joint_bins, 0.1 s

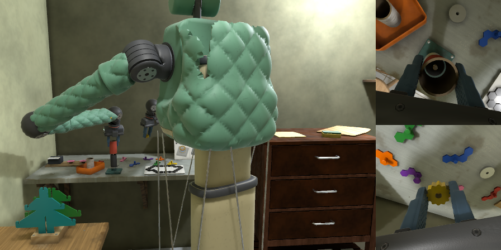R joints 80 38 -102 107 -121 67 -120, 768 -86 204, 30 7 -95, -30 95 -3, 30. L joints 51 43 -70 112 -138 80 57, 746 151 176, 37 -4 -93, -13 -99 -1, 43. Torso joints 881. Base. Camera -979 719 553, 83 -54 -15, -54 -84 0

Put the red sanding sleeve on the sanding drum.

128 128 128 128 128 128 128 51 128 128 128 128 128 128 128 94 128 128 128 128
